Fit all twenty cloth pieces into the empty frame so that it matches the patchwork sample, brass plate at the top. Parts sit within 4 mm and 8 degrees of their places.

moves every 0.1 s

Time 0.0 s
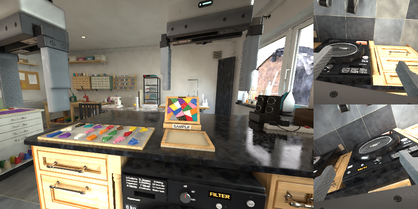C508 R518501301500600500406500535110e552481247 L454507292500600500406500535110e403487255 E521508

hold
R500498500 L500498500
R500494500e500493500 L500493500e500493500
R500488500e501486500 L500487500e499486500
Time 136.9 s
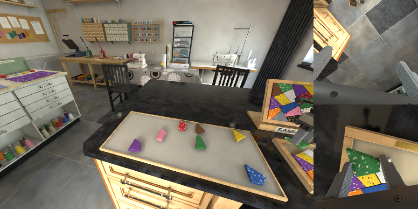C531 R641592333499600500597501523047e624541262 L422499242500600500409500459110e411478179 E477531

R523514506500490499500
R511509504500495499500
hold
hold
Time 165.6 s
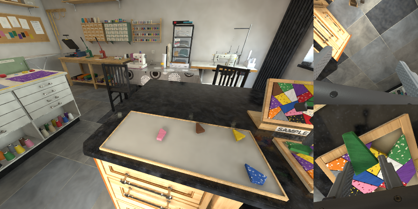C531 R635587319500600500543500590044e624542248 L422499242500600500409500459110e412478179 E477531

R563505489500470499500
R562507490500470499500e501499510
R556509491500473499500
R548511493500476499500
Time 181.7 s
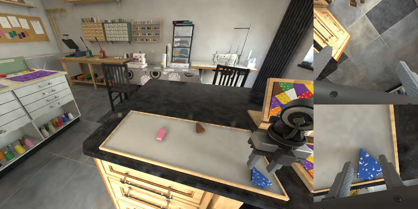C531 R583594307500600500596500474046e624539248 L422498242500600500409500459110e412478179 E477531

R500490500e500504500
hold
hold
hold
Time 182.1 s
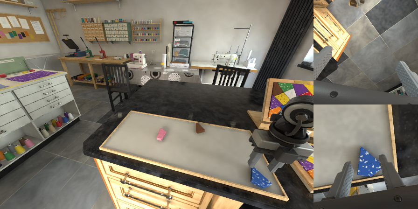C531 R583593307500600500596500474046e624541248 L422498242500600500409500459110e412478179 E477531

R501500496500510500519
R503500493500520500500
R504503491500525500500
R503506492500523500500e499502488
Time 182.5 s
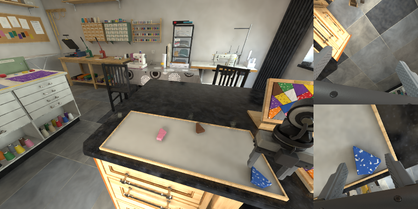C531 R584593304500600500585500448065e624540245 L422498242500600500409500459110e412478179 E477531

R502505495500514500500e499503493
R501501499500505500500
R500500500
hold
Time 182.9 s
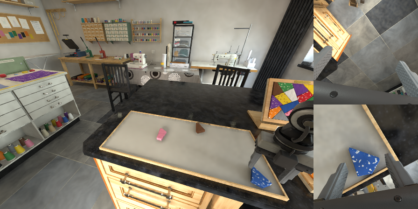C531 R584594304500600500580500441065e624541243 L422498242500600500409500459110e412478179 E477531

R500502500
R500508500
R499514500
R499513501
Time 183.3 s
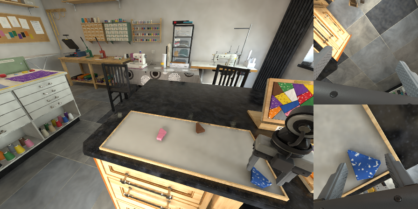C531 R584598304500600500581500441065e624540243 L422498242500600500409500459110e412478179 E477531

R500508501
R501504500
hold
hold
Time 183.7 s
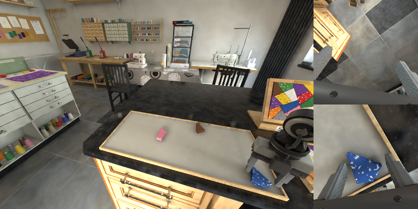C531 R584600304500600500581500441065e624540244 L422498242500600500409500459110e412478179 E477531

R500500500500501500481
hold
hold
hold
R500498500500500500493
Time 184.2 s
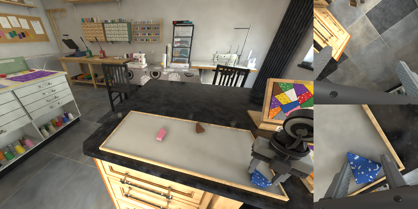C531 R584600304500600500580500440051e624540243 L422498242500600500409500459110e412478179 E477531

R500493500500500500504
R500488500
R500485500e500503499
R499484500e500504501
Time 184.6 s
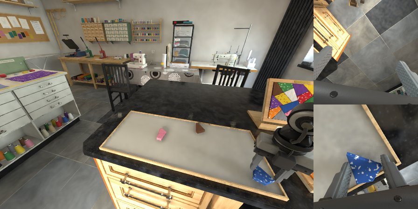C531 R584594304500600500580500440051e624540243 L422498242500600500409500459110e412478179 E477531

R500490500
hold
R500500500
hold
R500499500
R504495501500503500500
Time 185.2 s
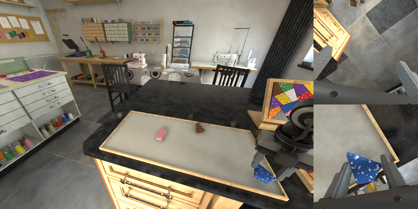C531 R584592304500600500580500440051e624541243 L422498242500600500409500459110e412478179 E477531

R510491501500508500500
R518491502500515500500
R526492504500522500500
R533493505500528500500e498504490
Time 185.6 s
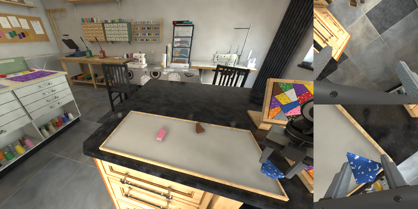C531 R591589305500600500566500425051e623541240 L422498242500600500409500459110e412478179 E477531

R538494506500532500500
R539496506500533500500
R539497506500533499500
R539497506500533499500e500499498
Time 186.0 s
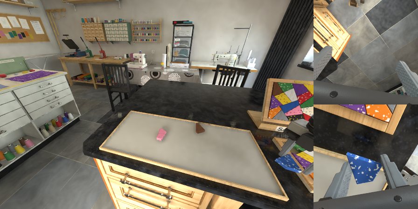C531 R608587308500600500522500403051e623541237 L422498242500600500409500459110e412478179 E477531

R539498506500534500500e500503502
R539499506500534500500e501500505
R539500506500533499500e501499505
R539500506500533499500e502499508
